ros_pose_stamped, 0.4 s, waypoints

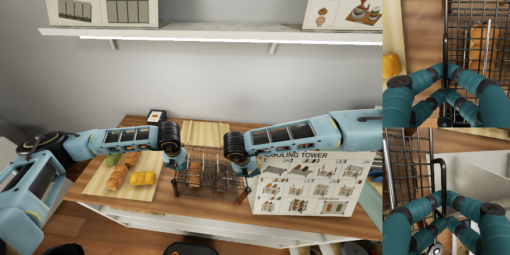R 411 -196 1024, 15 -46 -87, 0 -88 47, 0, tips 18 -4 130, 19 2 128, -19 6 130, -19 -5 131. L 413 99 1020, 16 0 -99, 0 -100 0, 0, tips 19 1 130, 19 -4 130, -19 -6 130, -19 5 130. Base. Head 6 44. Camera 136 9 1514, 71 8 -70, 10 -99 0
right_pose: {position: {x: 0.4106, y: -0.1961, z: 1.0239}, orientation: {x: 0.968, y: 0.016, z: 0.071, w: 0.240}}
right_gripper: {position: 0.0000}
right_thumb: {thumb_x: 0.0184, thumb_y: -0.0044, thumb_z: 0.1301}
right_index: {index_x: 0.0186, index_y: 0.0017, index_z: 0.1281}
right_middle: {middle_x: -0.0186, middle_y: 0.0057, middle_z: 0.1305}
right_ring: {ring_x: -0.0186, ring_y: -0.0052, ring_z: 0.1305}
left_pose: {position: {x: 0.4133, y: 0.0992, z: 1.0203}, orientation: {x: -0.997, y: -0.001, z: -0.081, w: 0.001}}
left_gripper: {position: 0.0000}
left_thumb: {thumb_x: 0.0188, thumb_y: 0.0013, thumb_z: 0.1299}
left_index: {index_x: 0.0186, index_y: -0.0038, index_z: 0.1298}
left_middle: {middle_x: -0.0186, middle_y: -0.0057, middle_z: 0.1301}
left_ring: {ring_x: -0.0186, ring_y: 0.0053, ring_z: 0.1298}
base: {forward: 0.0000, left: 0.0000, turn_left: 0.000}
head: {pan: 0.105, tilt: 0.766}

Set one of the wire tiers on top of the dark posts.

right_pose: {position: {x: 0.4107, y: -0.1952, z: 1.0125}, orientation: {x: 0.968, y: 0.015, z: 0.072, w: 0.240}}
right_thumb: {thumb_x: 0.0184, thumb_y: 0.0048, thumb_z: 0.1255}
right_index: {index_x: 0.0186, index_y: -0.0081, index_z: 0.1230}
right_middle: {middle_x: -0.0186, middle_y: -0.0091, middle_z: 0.1232}
right_ring: {ring_x: -0.0186, ring_y: 0.0087, ring_z: 0.1230}
left_pose: {position: {x: 0.4124, y: 0.0998, z: 1.0087}, orientation: {x: -0.997, y: -0.001, z: -0.082, w: 0.001}}
left_thumb: {thumb_x: 0.0188, thumb_y: -0.0063, thumb_z: 0.1259}
left_index: {index_x: 0.0186, index_y: 0.0086, index_z: 0.1232}
left_middle: {middle_x: -0.0186, middle_y: 0.0082, middle_z: 0.1232}
left_ring: {ring_x: -0.0186, ring_y: -0.0085, ring_z: 0.1229}
base: {forward: -0.0002, left: 0.0000, turn_left: 0.000}
head: {pan: 0.104, tilt: 0.766}
